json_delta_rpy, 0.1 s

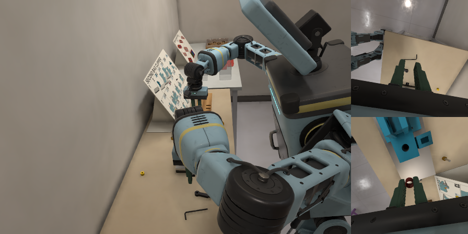R 410 -342 213, 0 -1 -100, 99 -12 1, 17. L 366 204 291, 0 0 -100, 100 1 0, 21. Base. Camera 282 757 851, 18 -84 -52, -98 -15 -11

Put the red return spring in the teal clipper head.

{"right": {"position": {"x": 3.9, "y": 16.2, "z": 10.1}, "rotation": {"roll": 0.1, "pitch": 0.2, "yaw": 2.0}, "grip": 0.00}}
